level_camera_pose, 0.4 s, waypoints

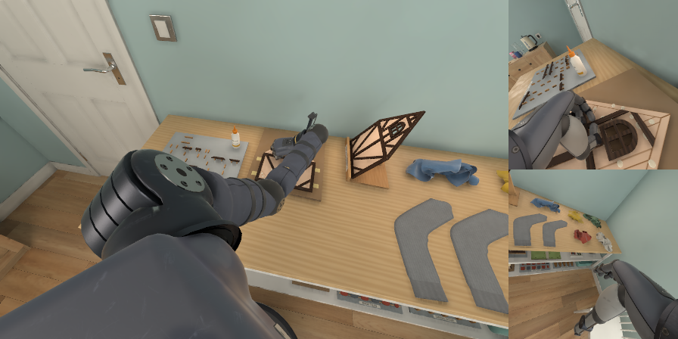R 505 244 -317, 0 100 0, 82 0 58, 96, tips 15 -12 123, 21 106 124, 4 106 125, -13 107 122, -28 104 102. L 114 640 621, 0 97 25, 98 5 -20, 0, tips 17 -35 106, 19 -55 108, 6 -44 69, -10 -41 61, -21 -40 55. Base. Head 55 50. Camera 653, 0 77 64, 100 0 0
R626561171500600500582500558096t500500500i500500500m500500500r500500500l500500500 L528660405500597525598505480000t500500500i500500500m500500500r500500500l500500500 B500500500 E500500

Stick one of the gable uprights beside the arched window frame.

L529660405500597525598505480004t500504501i500497500 E499500
